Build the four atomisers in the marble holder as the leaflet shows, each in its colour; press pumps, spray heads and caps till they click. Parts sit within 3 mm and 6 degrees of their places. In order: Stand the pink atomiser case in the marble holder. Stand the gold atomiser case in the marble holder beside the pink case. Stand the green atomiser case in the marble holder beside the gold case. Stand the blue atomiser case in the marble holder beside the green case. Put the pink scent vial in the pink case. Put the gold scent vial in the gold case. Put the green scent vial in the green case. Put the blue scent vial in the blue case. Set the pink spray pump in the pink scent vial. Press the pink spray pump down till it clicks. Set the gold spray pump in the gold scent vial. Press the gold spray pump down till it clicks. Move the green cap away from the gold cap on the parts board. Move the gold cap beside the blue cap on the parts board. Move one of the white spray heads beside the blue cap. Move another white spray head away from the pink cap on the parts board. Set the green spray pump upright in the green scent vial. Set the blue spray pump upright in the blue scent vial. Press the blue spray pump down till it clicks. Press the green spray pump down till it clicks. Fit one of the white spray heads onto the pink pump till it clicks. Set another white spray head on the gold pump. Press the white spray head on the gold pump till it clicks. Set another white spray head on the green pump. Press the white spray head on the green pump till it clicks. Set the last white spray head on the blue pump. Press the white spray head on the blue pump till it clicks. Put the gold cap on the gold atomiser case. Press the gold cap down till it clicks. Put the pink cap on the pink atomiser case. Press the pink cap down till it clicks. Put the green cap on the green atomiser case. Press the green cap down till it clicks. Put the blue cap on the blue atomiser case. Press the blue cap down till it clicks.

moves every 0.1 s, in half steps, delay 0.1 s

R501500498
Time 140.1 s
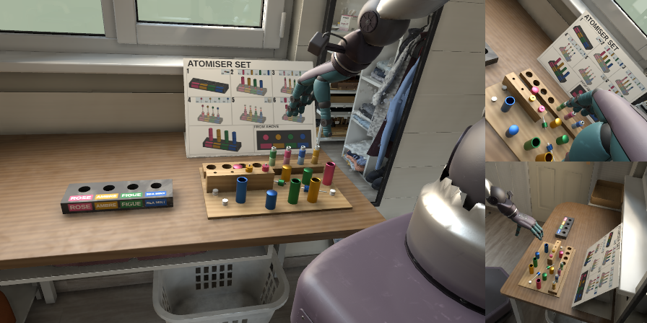C528 R540560410500600500452500588096t515488623i521606624m504606625r487607622l472604602e590450330

hold
Ri501500500r500489501l500498501
Ri502500500m501500500r500458494l502476507
Rm502500500r502436467l506446496
Rm502500500r503448447l507438468
Ri501500500r502475456l504461454
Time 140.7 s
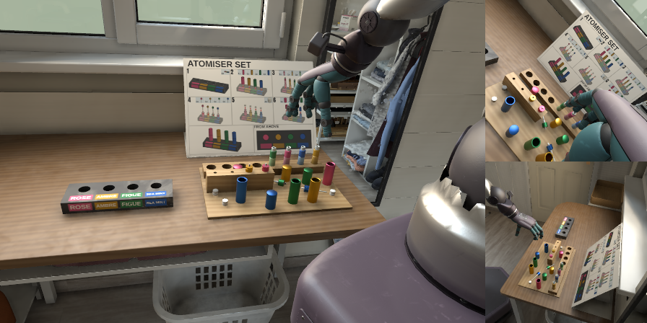C528 R540560410500600500452500588096t515488623i523605624m505606625r488551604l476564606e590450330

Rl502488462
Rl500500484
Rt500501500i500499500m500499500r500501495l501501494
R507500505t500512501i500485501m500488500
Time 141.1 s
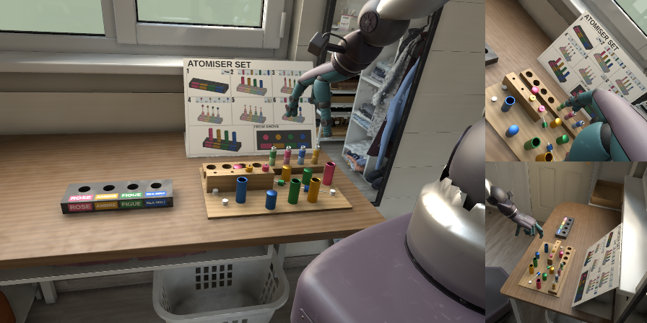C528 R540560410500600500452500588096t515488623i524605624m506606625r490539570l478538561e590450330

R517502516500502500500i500485501
R534518537502508501500t500514501i500487500m500488500
R551540559502512501500t500512500i500489500m500488500
R564558574504516502500t500513500i500488500m500488500
